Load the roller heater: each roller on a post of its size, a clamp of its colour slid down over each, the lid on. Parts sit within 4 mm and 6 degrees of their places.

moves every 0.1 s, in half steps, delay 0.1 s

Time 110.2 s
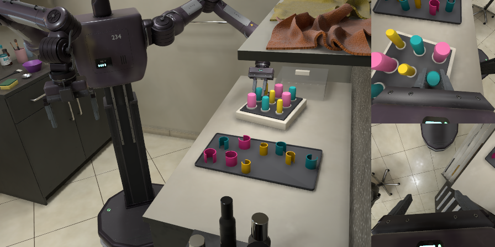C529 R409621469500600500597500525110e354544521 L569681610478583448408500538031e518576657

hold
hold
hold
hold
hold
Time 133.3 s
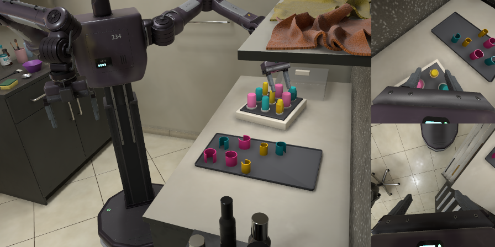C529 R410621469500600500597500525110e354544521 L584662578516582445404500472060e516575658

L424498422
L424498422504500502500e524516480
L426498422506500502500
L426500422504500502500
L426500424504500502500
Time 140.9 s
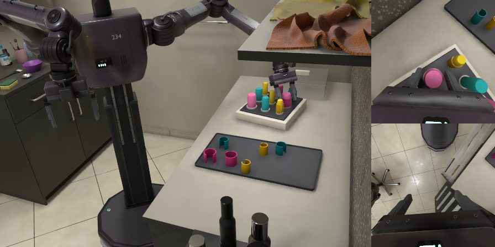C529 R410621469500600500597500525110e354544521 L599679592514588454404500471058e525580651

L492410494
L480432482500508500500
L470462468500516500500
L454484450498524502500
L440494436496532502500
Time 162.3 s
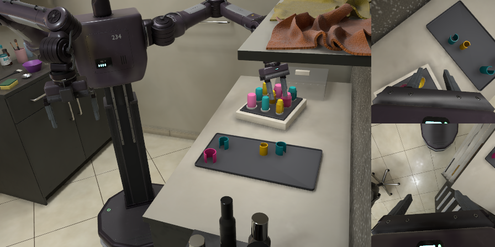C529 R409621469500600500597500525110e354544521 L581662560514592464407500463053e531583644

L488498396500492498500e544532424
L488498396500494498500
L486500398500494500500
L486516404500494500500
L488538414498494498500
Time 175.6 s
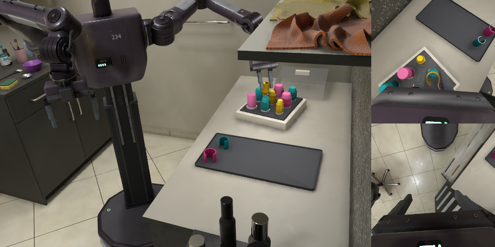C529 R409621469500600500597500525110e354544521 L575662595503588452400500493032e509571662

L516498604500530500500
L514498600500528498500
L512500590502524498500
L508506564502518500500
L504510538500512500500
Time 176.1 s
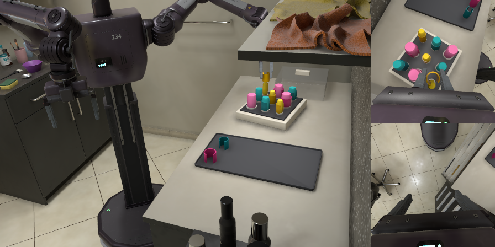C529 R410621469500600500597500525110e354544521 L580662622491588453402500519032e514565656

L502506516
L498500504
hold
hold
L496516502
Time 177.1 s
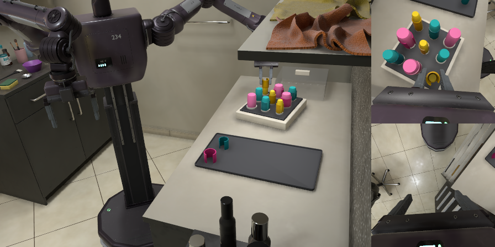C529 R410621469500600500597500525110e354544521 L580676625489588453403500523032e518574656

L496528500
hold
L498500502
L498500502
L498500502500500500511
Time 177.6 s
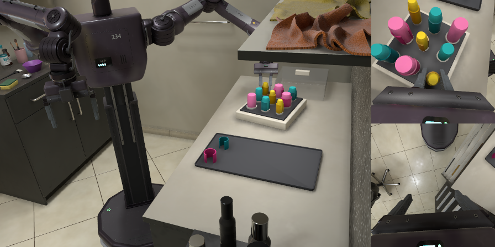C529 R409621469500600500597500525110e354544521 L580682625489588453403500522032e519576656

hold
hold
hold
hold
hold
L498494500
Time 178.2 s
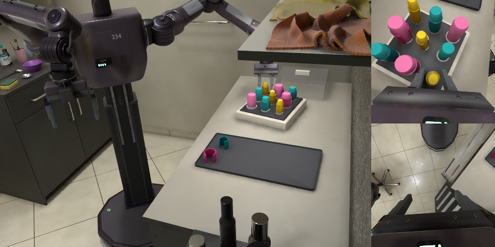C529 R410621469500600500597500525110e354544521 L580682625489588453403500522043e519576656

L498474502
L496452502
L494426500
L490410490500500500510
L472428462502502500500e472462506
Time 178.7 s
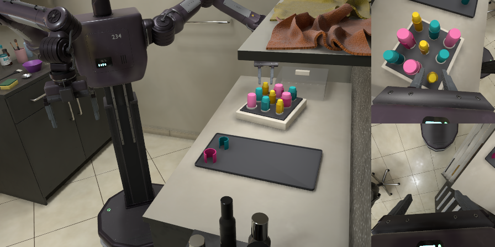C529 R410621469500600500597500525110e354544521 L580667625490588453403500522043e515567657

L452460432502504500500
L442484416502506500500
L440494412
L440498412502504500500
L438498412502506500500
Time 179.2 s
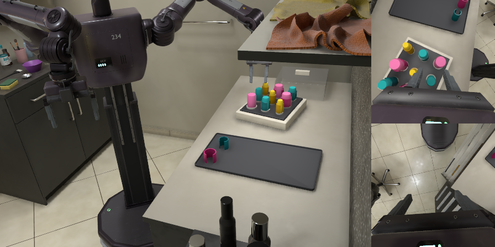C529 R410621469500600500597500525110e354544521 L565662602488589456404500526053e508563660

L438498412502506498500e506514502
L438498412502504498500
L438498414502504500500
L440498414500506500500
L440500412500506500500
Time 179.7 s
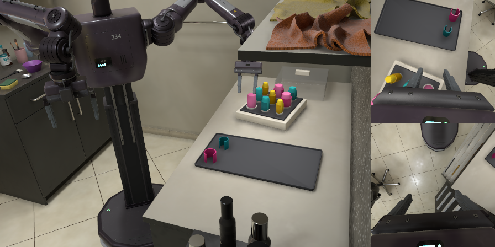C529 R409621469500600500597500525110e354544521 L548662577487590459405500531053e512566659

L440500412502504500500
L438498414504504498500e550530466
L438498414502506498500
L440498414502506500500
L440502414502506500500
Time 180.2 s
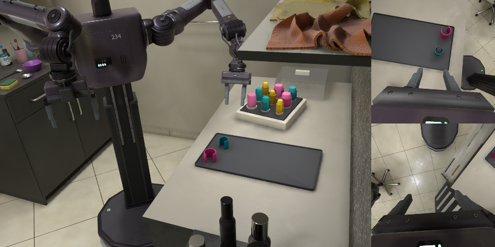C529 R410621469500600500597500525110e354544521 L532662552485591462407500536053e525574648

L442516418502506498500
L446536426502504498500
L462564448
L478584472
L490576492
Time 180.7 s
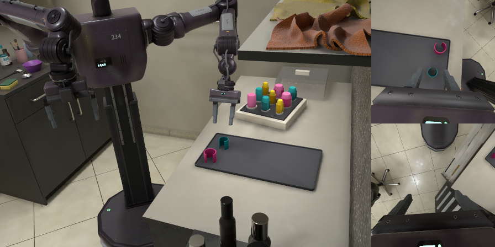C529 R410622468500600500597500525110e354544521 L521676535485592464408500539053e538585630

L496554502
L498526504500500500500
L498506502
hold
hold
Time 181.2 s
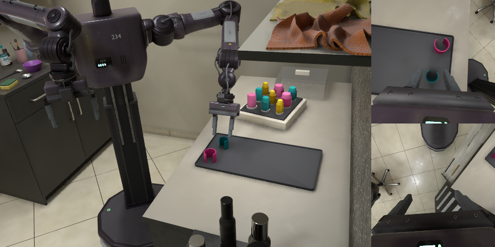C529 R409621469500600500597500525110e354544521 L520684535485592464408500539053e539588627

L500520502
L500540502
L500548502
L500544502
L498524502
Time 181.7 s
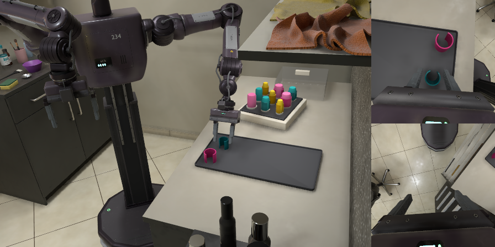C529 R410621469500600500597500525110e354544521 L521694535485592464408500539053e540591624

hold
hold
L498498502500500500484
hold
L498498502
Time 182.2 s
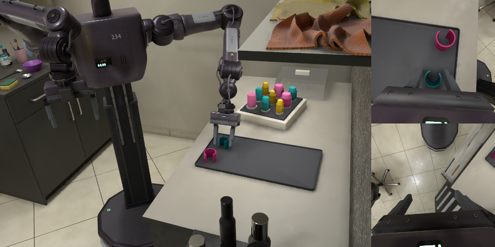C529 R409621469500600500597500525110e354544521 L521695535484592464408500539053e540591623

hold
hold
hold
L498498502500500498496
hold
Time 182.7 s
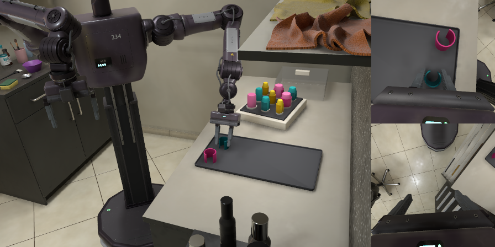C529 R410621469500600500597500525110e354544521 L521695535485592464408500539039e540591623

hold
L498476500
L498452500
L498424502
L498404506
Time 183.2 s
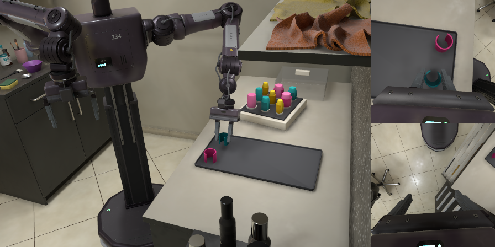C529 R410621469500600500597500525110e354544521 L521685535485592464408500539039e539588627

L506398516e484476542
L518406532
L532428556
L544454576
L552476586
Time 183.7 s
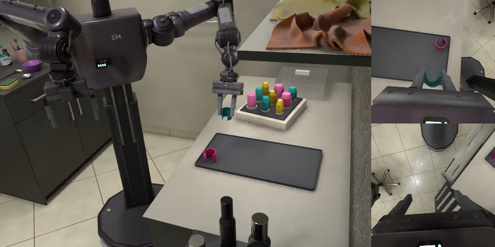C529 R410621469500600500597500525110e354544521 L528663546485592464408500539039e530577643

L554492590
L554500590e454472544
L556500590e458478536
L556498590e462478530
L554498590500500500500
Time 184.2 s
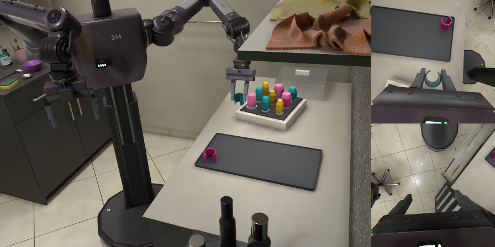C529 R410621469500600500597500525110e354544521 L544662571485592464408500539039e516568656

L554500592
L554500592
L556498590
L554498590
L554500590
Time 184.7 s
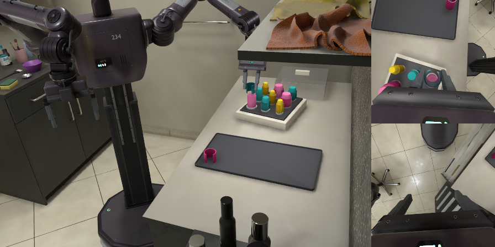C529 R410621469500600500597500525110e354544521 L560662596485592464408500539039e511562657

L550500586e510498490
L538504566
L524510542
L510506520
L500500506
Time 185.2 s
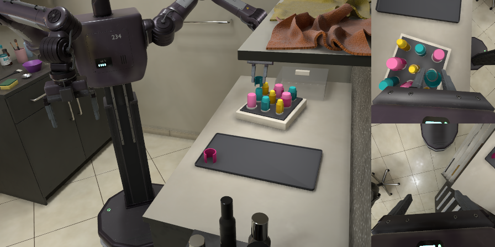C529 R410621469500600500597500525110e354544521 L569664612485592464408500539039e513562655

hold
hold
L498516500
L498536500
L498552500
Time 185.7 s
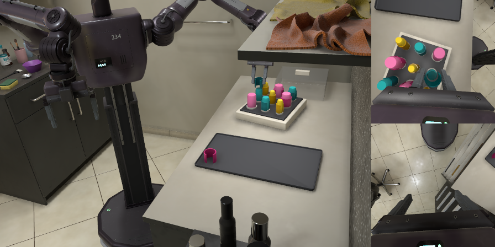C529 R409621469500600500597500525110e354544521 L569668611485592464408500539039e514563655

L498560500
L496560500
L496552502
L498528502
L498506502
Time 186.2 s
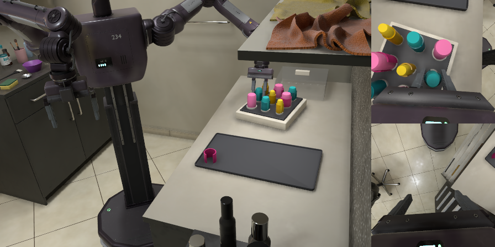C529 R410621469500600500597500525110e354544521 L569682611485592464408500539039e519570654

hold
hold
L496500502500500500511
Le502508502
hold
hold
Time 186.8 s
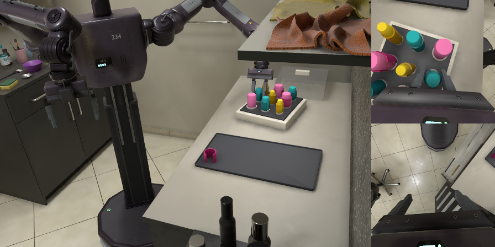C529 R410621469500600500597500525110e354544521 L569682611485592464408500539039e519571654

hold
hold
L498494500
L498476500
L498454502
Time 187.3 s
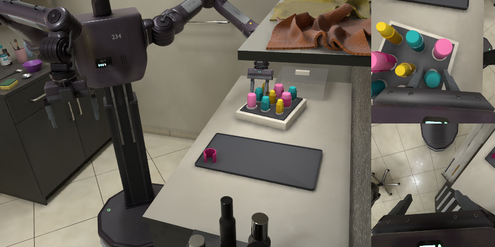C529 R410621469500600500597500525110e354544521 L569682611485592464408500539050e518570655

L496428500
L490412492500500500510
L474428466e474474508
L456458436e482494510
L446480420e492506508
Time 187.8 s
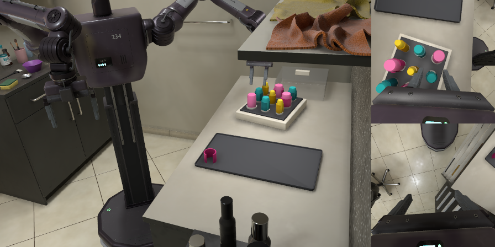C529 R409621469500600500597500525110e354544521 L566664606485592464408500538050e511562657

L444494416
L442498414
L440498414
L440498414
L440498414
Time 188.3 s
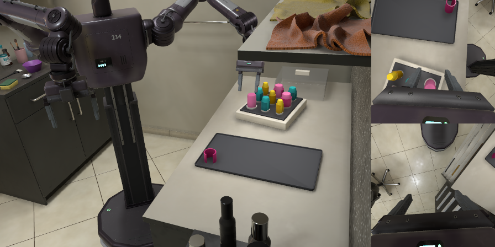C529 R410621469500600500597500525110e354544521 L550662582485592465408500539060e513565657

L440498414e536530482
L440498416
L442498416
L442498416
L440498416
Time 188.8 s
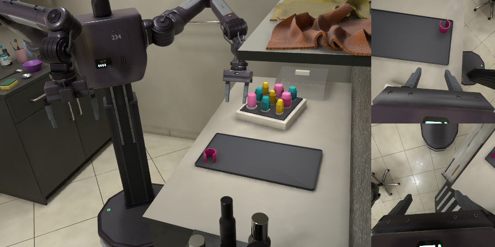C529 R410621469500600500597500525110e354544521 L534663557485592464408500539060e524573649

L440498414
L440498416
L442498416
L442498416
L442502416
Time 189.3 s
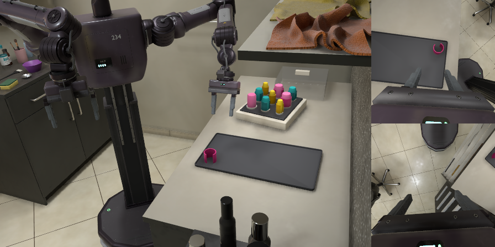C529 R410621469500600500597500525110e354544521 L518663533485592464408500539060e538587628

L444518420
L450540430
L464566454
L480582476e500532460
L492572492
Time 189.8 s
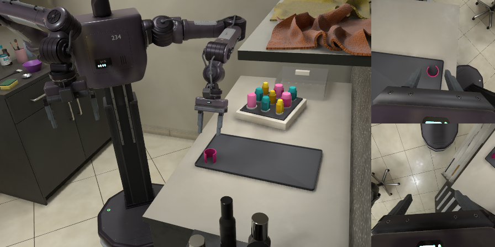C529 R409622468500600500597500525110e354544521 L506674515485592465408500539060e542602608

L498550500
L498526506
L498506504
hold
hold
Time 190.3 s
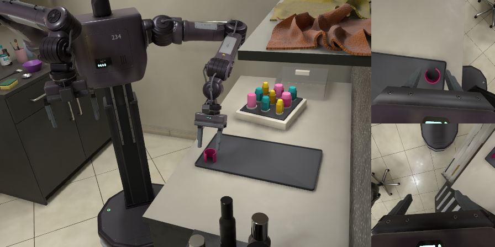C529 R409621469500600500597500525110e354544521 L506684514485592464408500539060e542604607

L498520500
L498540500
L498546502
L498542502
L498526502
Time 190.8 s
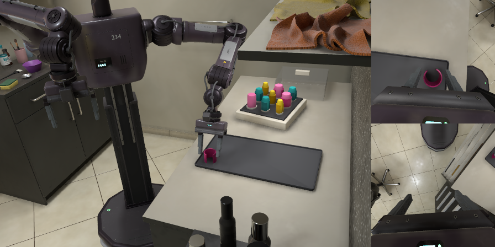C529 R410621469500600500597500525110e354544521 L506694514485592464408500539060e541607606

hold
hold
L498498502500500500485
hold
hold
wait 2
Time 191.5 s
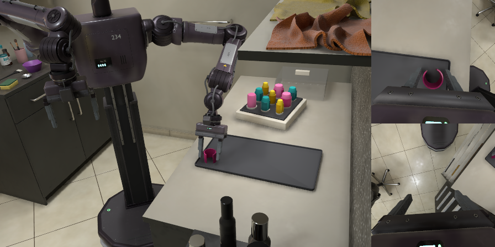C529 R410621469500600500597500525110e354544521 L506695514485592464408500539057e541607606

hold
L498496502500500500496
hold
hold
hold
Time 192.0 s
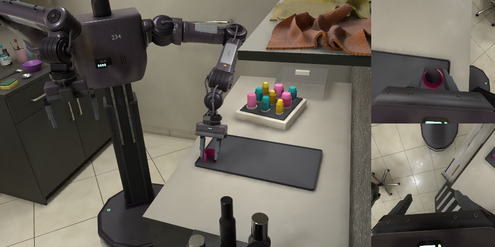C529 R410621469500600500597500525110e354544521 L506695514485592464408500539047e541607606

L498478500
L498452500
L498424502
L498404506
L506400516
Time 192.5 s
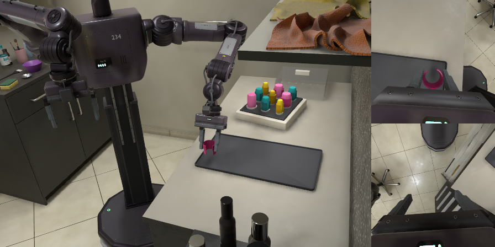C529 R410621469500600500597500525110e354544521 L506679514485592464408500539047e542602608

L514408526500500500500
L516436532500496500500
L518462532500488500500
L520478530500478500500
L520486530500470500500
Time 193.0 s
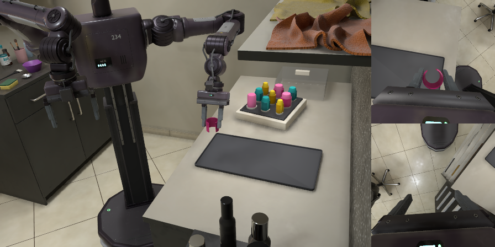C529 R410621469500600500597500525110e354544521 L511664522488592463405500530047e541593618

L522492536500466500500
L528494542500466500500
L534496552500466500500
L536498558500464500500
L538498560500464500500e474470554
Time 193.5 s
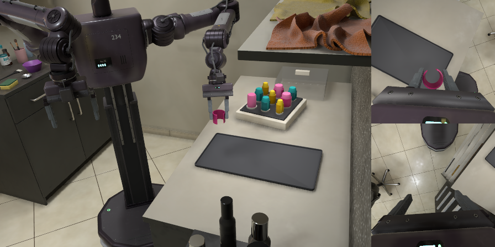C529 R410621469500600500597500525110e354544521 L520663534501592461400500496047e537583632

L538498560500466500500e470470552
L538498560500466500500e468468548
L538500560500464500500
L540498560500464500500
L540498562500464500500
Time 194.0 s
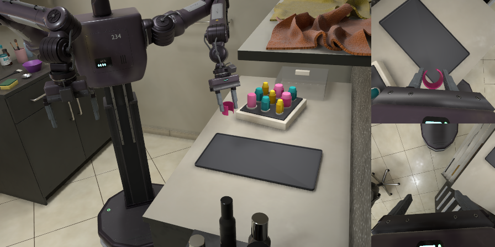C529 R410621469500600500597500525110e354544521 L532663551514592464407500463047e527574647

L538498562500464500500
L538498562502466498500
L538498562502466498500
L538500562500464500500e468490526
L538498562500464500500e470494524
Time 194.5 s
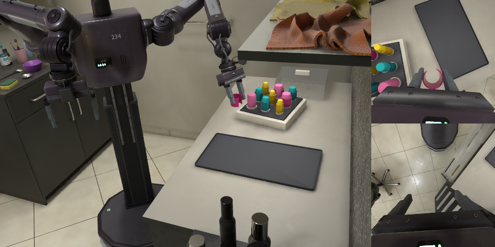C529 R409621469500600500597500525110e354544521 L543663568526592471425500434047e516568656

L538498562500464500500
L538498562500464500500
L538498562500464500500
L538498564502466498500
L536498564502466498500
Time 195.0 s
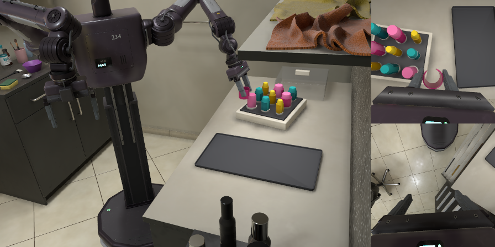C529 R410621469500600500597500525110e354544521 L554663585534592481452500412047e508565661

L536498562500464500500
L534500558500466500500
L524506546500476500500e496506506
L514508530500484500500
L506504514
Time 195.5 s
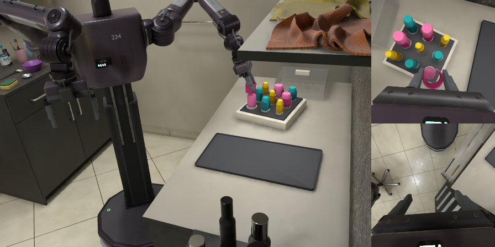C529 R410621469500600500597500525110e354544521 L562664598538592491477500403047e505565663

hold
hold
L496498502
hold
L500508504
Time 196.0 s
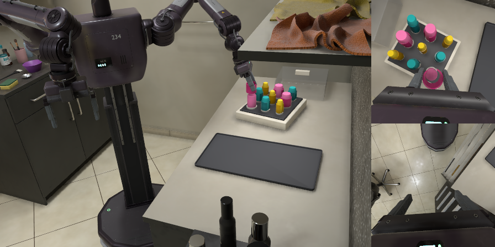C529 R409621469500600500597500525110e354544521 L563664599538592491477500403047e505565663

L502524506
L500542506
L498556502
L498562502
L498558502
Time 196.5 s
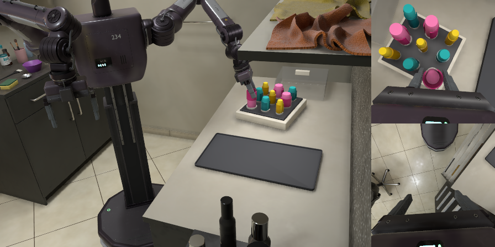C529 R410621469500600500597500525110e354544521 L563677599538592491477500403047e511568660

L496540502e522518490
L496516502e510514498
hold
hold
hold
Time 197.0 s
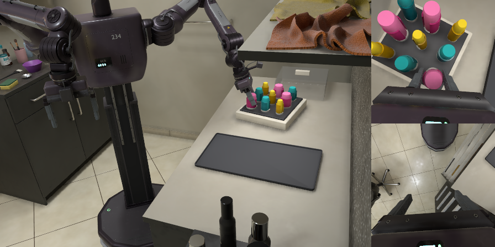C529 R409621469500600500597500525110e354544521 L563682599538592491477500403047e513571660

L498500500500500500511
hold
hold
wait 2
L500498502
L498486502
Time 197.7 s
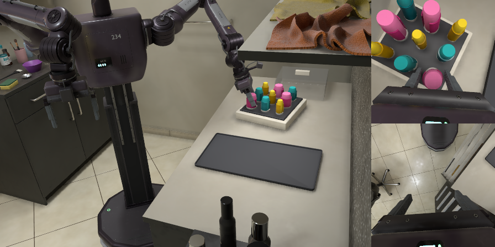C529 R410621469500600500597500525110e354544521 L563683599538592491477500403058e513571660

L498466502
L498440502
L500416504
L516418518500500498482e460480518
L544444542498502496500e464490518
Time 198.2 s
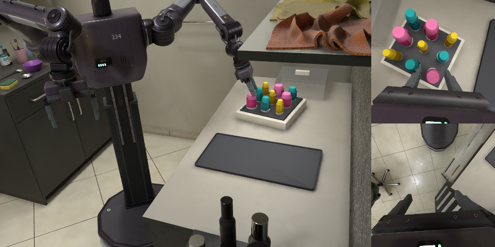C529 R409621469500600500597500525110e354544521 L565666601538592491477500403058e505565663

L568470558498504494500e474496514
L578488566498506494500e488502508
L580496568498506494500e498508504
L578498568498506494500e504508502
L576498568498506492500e510512500
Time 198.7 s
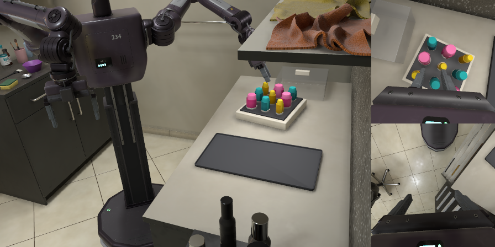C529 R410621469500600500597500525110e354544521 L586662618542590487472499404040e501566666

L576496568498506492500e518514496
L576496568498506494500e524514492
L578498568498506494500e530520490
L578498566498504492500
L578498568498504492500
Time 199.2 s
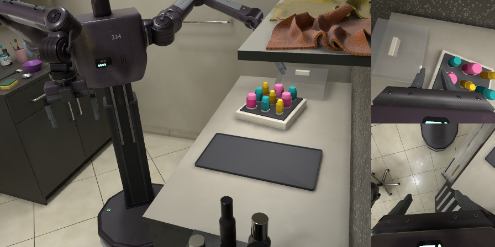C529 R410621469500600500597500525110e354544521 L609662637547587483467499406040e508571664

L576496568498506492500
L576496568498506492500
L576496568498504494500
L576498568498504494500
L562504556500504492500
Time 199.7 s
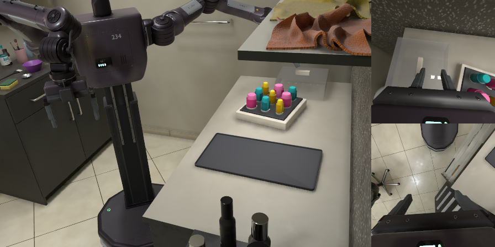C529 R409621469500600500597500525110e354544521 L630662655550584478462499408040e522581655

L538518534
L516520518500500498500
hold
hold
hold
